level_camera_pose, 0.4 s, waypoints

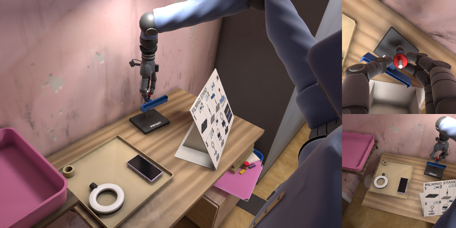R -63 680 1113, 0 100 0, 23 0 97, 29, tips 0 -26 177, 15 25 178, -15 25 179. Base. Camera 851, 4 58 81, 100 -8 0
R484670528500600500523500597029t500500500i500500500m500500500 B500500500

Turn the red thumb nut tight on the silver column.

R484670528500600500523500597009t500509498i500492498m500491498
